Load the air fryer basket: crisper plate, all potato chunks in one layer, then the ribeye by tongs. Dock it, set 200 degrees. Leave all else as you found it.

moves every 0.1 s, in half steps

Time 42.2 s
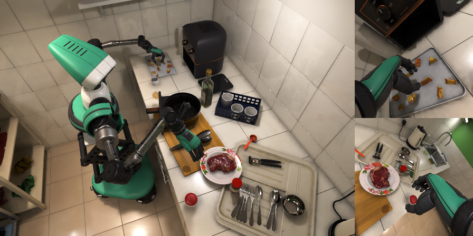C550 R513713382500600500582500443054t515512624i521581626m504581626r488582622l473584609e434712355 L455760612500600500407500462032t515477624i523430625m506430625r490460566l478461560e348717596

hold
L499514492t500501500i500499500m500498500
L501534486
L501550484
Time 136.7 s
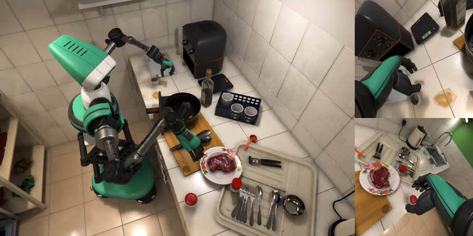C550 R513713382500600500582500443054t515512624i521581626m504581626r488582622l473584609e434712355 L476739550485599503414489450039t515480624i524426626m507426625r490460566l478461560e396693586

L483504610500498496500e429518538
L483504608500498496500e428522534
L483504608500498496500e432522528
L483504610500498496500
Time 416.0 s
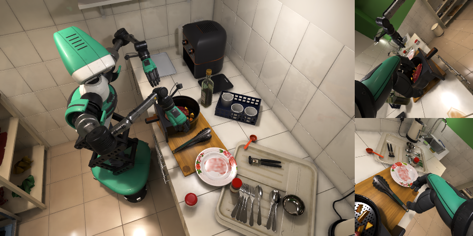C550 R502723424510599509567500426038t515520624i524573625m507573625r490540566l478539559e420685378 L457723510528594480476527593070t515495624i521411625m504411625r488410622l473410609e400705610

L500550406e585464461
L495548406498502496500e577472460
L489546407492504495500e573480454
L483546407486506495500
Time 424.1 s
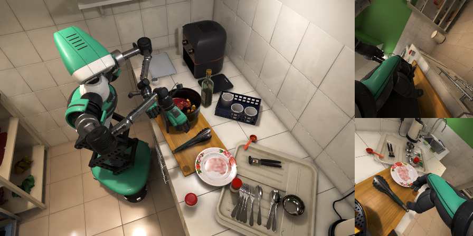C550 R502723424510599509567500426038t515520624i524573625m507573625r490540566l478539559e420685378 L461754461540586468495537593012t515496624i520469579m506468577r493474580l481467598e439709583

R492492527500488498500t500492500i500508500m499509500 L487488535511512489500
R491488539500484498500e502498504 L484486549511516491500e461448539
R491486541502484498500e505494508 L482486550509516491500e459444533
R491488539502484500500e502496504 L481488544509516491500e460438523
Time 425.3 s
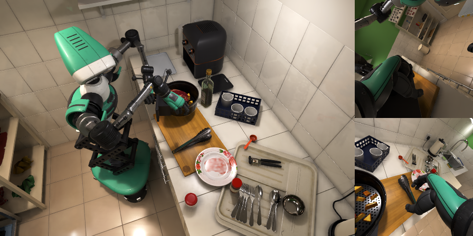C550 R498717449508599514590499456054t515512624i524581625m506582626r490540566l478539559e424682383 L453750488529588463524531592012t515496624i520469579m506468577r493474580l481467598e414706604

R481478588502464496500 L477488592507516489500e409528541
R479474590504462496500 L479494594505510490500e404524534
R479474588506462496500 L481496594
R479478586506462494500 L483500594
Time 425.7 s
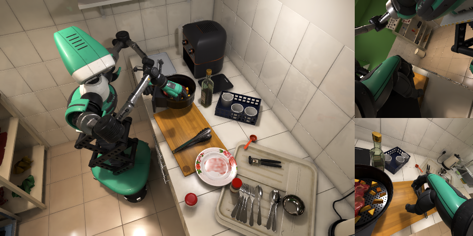C550 R495712466507598517598497478054t515512624i524581625m506582626r490540566l478539559e427679389 L449750505526589461531530590012t515496624i520469579m506468577r493474580l481467598e394712612

R477478586506464494500e516492529 L483500594
R475476586506464494500e515488531 L483500594
R473474586506462494500e517492533 L483500594
R473476586506462494500e519498533 L483500592
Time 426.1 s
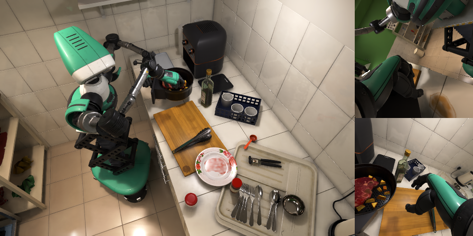C550 R490707487506597522599492509054t515512624i524581625m506582626r490540566l478539559e431678395 L445752527526589462531530590012t515496624i520469579m506468577r493474580l481467598e375718613

R473476586507464493500e521500536 L485500591503498490500
R473476584507464493500e519500535 L485500591503494490500
R469476585507462493500e519502535 L485500585503484490500i500500499
R467476585509464493500e521506538 L484500578503476490500
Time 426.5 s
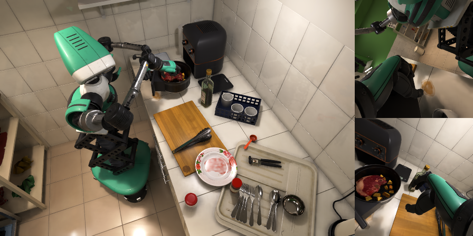C550 R484703506503596527593487535054t515512624i524581625m506582626r490540566l478539559e435677403 L442754547528589463526530592012t515496624i520469579m506468577r493474580l481467598e360722610

R467476585509464491500e521508540 L487498565505470490500i500499498
R467476583509464491500e520506545 L490496555505468490500
R467476583509464491500e517508543 L492496547503468490500i500499498
R464476581511464491500e518510547 L492496547503468490500
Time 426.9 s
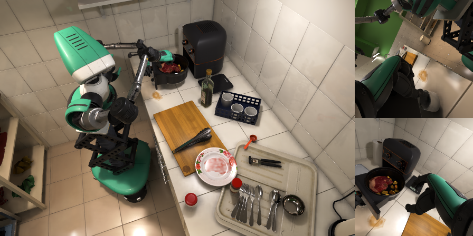C550 R477698525501595533579480557054t515512624i524581625m506582626r490540566l478539559e439679413 L441755559535589470504530595013t515496624i520468576m506468577r493474580l481467598e346724605

R466478577511466493500e518512551 L492496545505470488500
R470480571509470493500 L493494543505470488500
R476484554507478493500 L493494535505476488500
R481488536506484496500 L494494527507482489500
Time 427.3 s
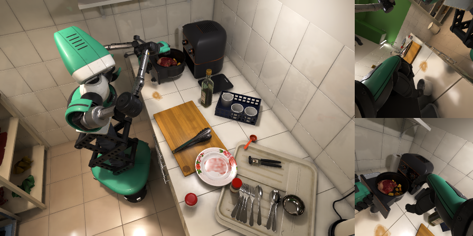C550 R471694539498593537565473571054t515512624i524581625m506582626r490540566l478539559e442681423 L440756568541588477486531594013t515496624i520468576m506468577r493474580l481467598e337726599

R489492517
L498490502
hold
hold
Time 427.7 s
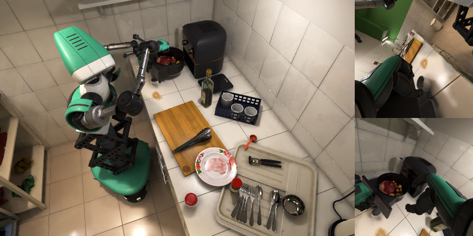C550 R470693543497592539561471574054t515512624i524581625m506582626r490540566l478539559e443682425 L440756571542588479481531593013t515496624i520468576m506468577r493474580l481467598e336726598

hold
hold
hold
R498498496
R496498494500498500500 L496490496509500491500
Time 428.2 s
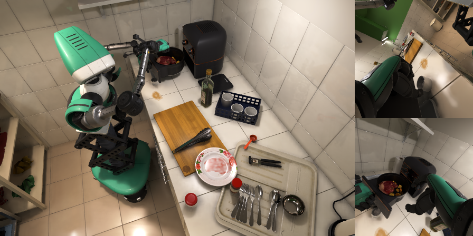C550 R470693543497592539561471573054t515512624i524581625m506582626r490540566l478539559e443682425 L440756571542588479481531593013t515496624i520468576m506468577r493474580l481467598e336726598

R496496494
hold
L498490498
hold
L500490500
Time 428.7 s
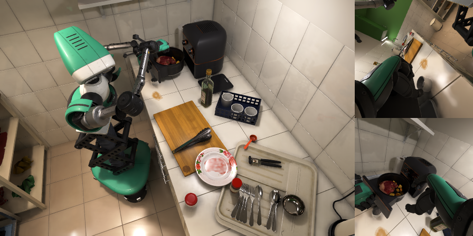C550 R470693542497592539561471574054t515512624i524581625m506582626r490540566l478539559e443682425 L439756571542588479481531593013t515496624i520468576m506468577r493474580l481467598e336726598

L514494503509498491500
L529498508
L531510508
L523518506
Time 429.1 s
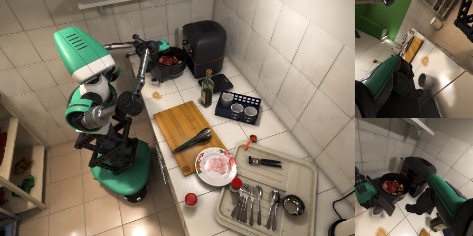C550 R470693542497592539561471574054t515512624i524581625m506582626r490540566l478539559e443682425 L445758572542588480480530593013t515496624i520468576m506468577r493474580l481467598e340725601

L516522505
L515518507509500491500
L521510508
L531500512
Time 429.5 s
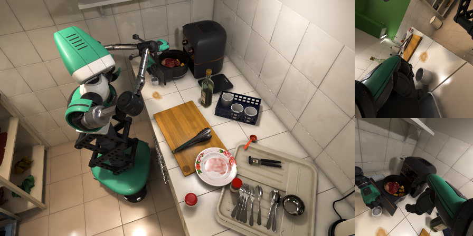C550 R469693542497592539561471574054t515512624i524581625m506582626r490540566l478539559e443682425 L449764574542589480480530593013t515496624i520468576m506468577r493474580l481467598e345724604

L537494515
L537492517
L537490517509502491500
L537490517507504491500
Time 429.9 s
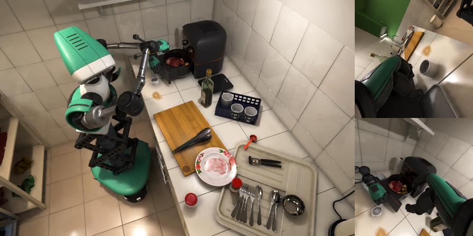C550 R470693542497592539561471574054t515512624i524581625m506582626r490540566l478539559e443682425 L458764577541589480480530593013t515496624i520468576m506468577r493474580l481467598e354723608

L540490523507506489500
L541490531509510489500
L541490537509512491500
L543490537509512491500
